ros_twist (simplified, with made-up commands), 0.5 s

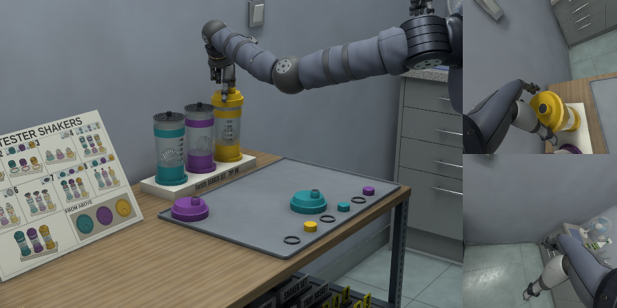R 590 -31 449, 0 0 -100, 100 0 0, 96, tips 15 -12 123, 21 106 124, 4 106 125, -13 107 122, -28 104 102. L 622 558 229, 0 1 -100, -92 39 1, 96, tips 17 12 123, 23 -106 124, 5 -106 125, -10 -41 61, -22 -40 54. Base. Camera -1439 1007 738, 93 -21 -31, -22 -98 0

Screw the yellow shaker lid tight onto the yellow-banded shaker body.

right_twist: {linear: {x: 0.000, y: 0.000, z: 0.000}, angular: {x: 0.00, y: 0.00, z: 0.00}}
right_gripper: {position: 0.096}
right_thumb: {thumb_x: 0.000, thumb_y: 0.000, thumb_z: 0.000}
right_index: {index_x: 0.000, index_y: 0.000, index_z: 0.000}
right_middle: {middle_x: 0.000, middle_y: 0.000, middle_z: 0.000}
right_ring: {ring_x: 0.000, ring_y: 0.000, ring_z: 0.000}
right_little: {little_x: 0.000, little_y: 0.000, little_z: 0.000}
left_twist: {linear: {x: -0.001, y: -0.002, z: 0.006}, angular: {x: -0.01, y: -0.01, z: 1.79}}
left_gripper: {position: 0.096}
left_thumb: {thumb_x: -0.003, thumb_y: 0.000, thumb_z: 0.000}
left_index: {index_x: 0.002, index_y: 0.001, index_z: 0.000}
left_middle: {middle_x: 0.000, middle_y: 0.000, middle_z: 0.000}
left_ring: {ring_x: 0.000, ring_y: 0.000, ring_z: 0.005}
left_little: {little_x: 0.000, little_y: 0.000, little_z: 0.005}
cmd_vel: {linear: {x: 0.000, y: 0.000}, angular: {z: 0.000}}
